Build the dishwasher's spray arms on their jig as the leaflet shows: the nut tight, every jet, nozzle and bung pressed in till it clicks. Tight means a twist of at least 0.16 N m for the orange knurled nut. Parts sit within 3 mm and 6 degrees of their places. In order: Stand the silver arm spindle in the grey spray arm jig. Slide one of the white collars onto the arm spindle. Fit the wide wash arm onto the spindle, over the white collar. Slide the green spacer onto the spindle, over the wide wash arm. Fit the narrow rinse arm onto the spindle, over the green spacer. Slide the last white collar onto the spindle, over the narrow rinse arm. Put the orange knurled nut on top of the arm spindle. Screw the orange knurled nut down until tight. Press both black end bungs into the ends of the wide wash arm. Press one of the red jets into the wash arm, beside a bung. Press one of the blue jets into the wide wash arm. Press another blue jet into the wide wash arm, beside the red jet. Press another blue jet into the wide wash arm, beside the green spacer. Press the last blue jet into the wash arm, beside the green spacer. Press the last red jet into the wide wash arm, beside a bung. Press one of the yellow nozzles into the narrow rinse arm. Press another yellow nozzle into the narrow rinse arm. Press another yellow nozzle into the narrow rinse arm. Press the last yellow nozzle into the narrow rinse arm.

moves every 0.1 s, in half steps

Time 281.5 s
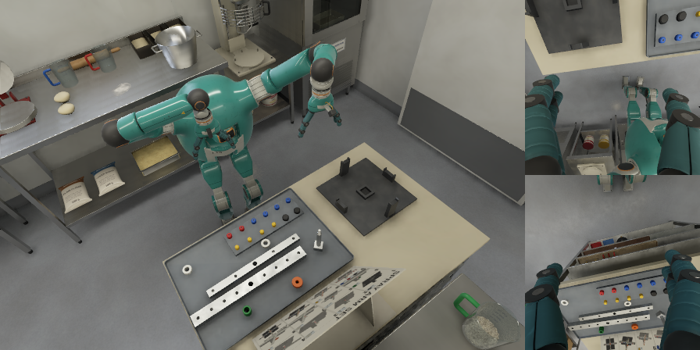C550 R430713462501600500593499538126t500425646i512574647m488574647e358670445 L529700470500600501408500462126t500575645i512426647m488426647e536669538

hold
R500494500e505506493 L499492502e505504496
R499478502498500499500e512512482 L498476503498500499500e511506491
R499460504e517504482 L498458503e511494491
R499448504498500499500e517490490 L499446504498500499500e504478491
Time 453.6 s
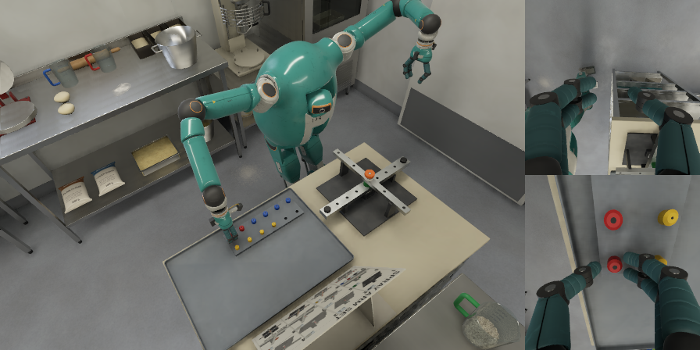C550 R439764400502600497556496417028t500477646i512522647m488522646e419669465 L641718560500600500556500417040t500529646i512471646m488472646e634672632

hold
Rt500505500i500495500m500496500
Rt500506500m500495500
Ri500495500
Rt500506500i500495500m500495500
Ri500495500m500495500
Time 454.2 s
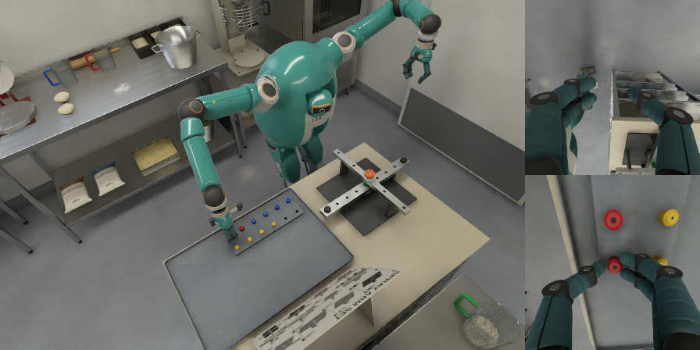C550 R439764400503600497556496417016t500483646i512516647m488517646e419669465 L641718560500600500556500417040t500529646i512471646m488472646e634672632

Rt500502500i500499500m500499500
Rt500509496i500493497m500494498
Rt500517491i500487494m500488495
Rt500517492
Ri500487495m500488495
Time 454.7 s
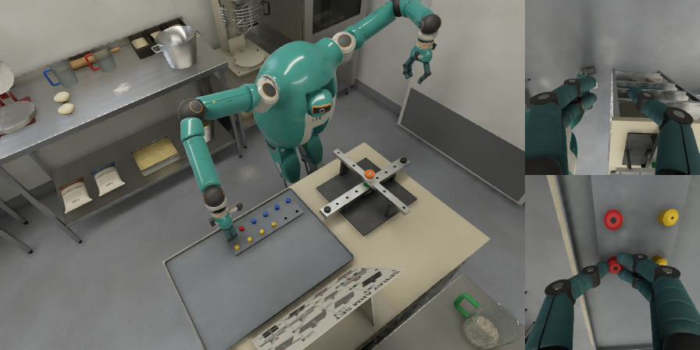C550 R439764400503600497556496417009t500487644i512514646m488514646e419669465 L641718560500600500556500417040t500529646i512471646m488472646e634672632

Ri500486495m500487495
Rt500516493m500486495
hold
R502496500
R506470501t500514494i500487495m500488495
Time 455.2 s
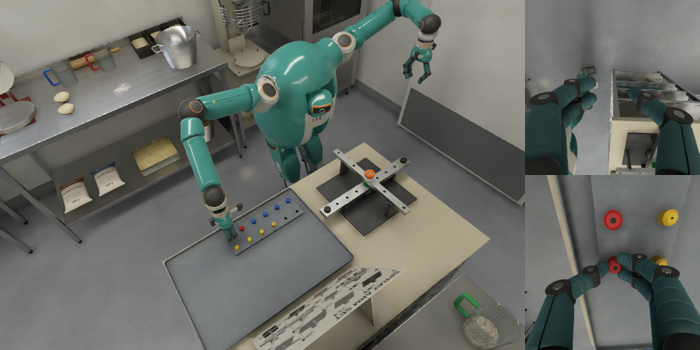C550 R439764400502600497556496417009t500487644i512513646m488514646e419669465 L641718560500600500556500417040t500529646i512471646m488472646e634672632

R517444506
R546444520t500513494i500488495m500489495 L500500502
R577458530t500512495i500489496m500490496
R594470536
R598476539
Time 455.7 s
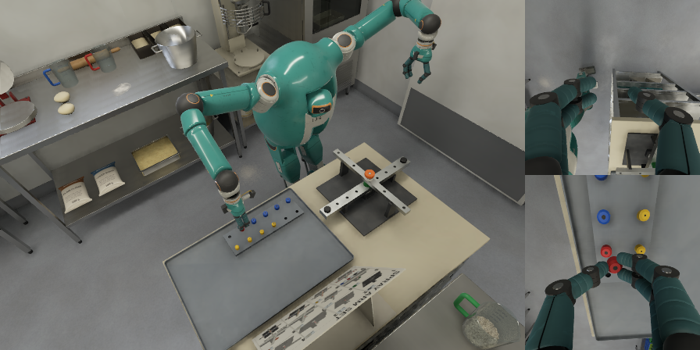C550 R455752406502600496556496417009t500487645i512513646m488514646e418666468 L641718560500600500556500417040t500529646i512471646m488472646e634672633

R598478539
R598480537500500500500t500511495i500490496m500491496
R600480539
R600480539
R600480539
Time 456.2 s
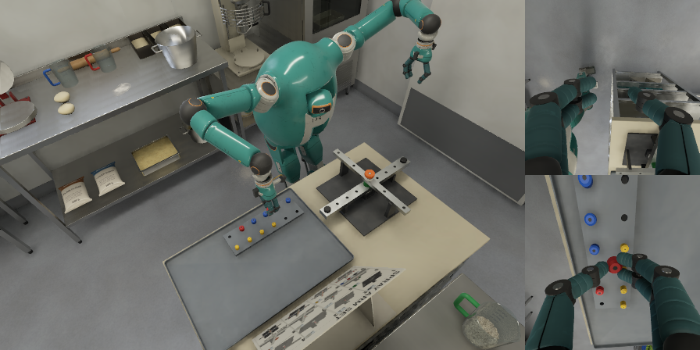C550 R482746417502600496556496417009t500487645i512513646m488514646e422668462 L641718560500600500556500417040t500529646i512471646m488472646e634672633

R600480537
R598480537t500512495i500489495m500490496
R600480539
R600480539498500500500e563522448
R598480539e571518451
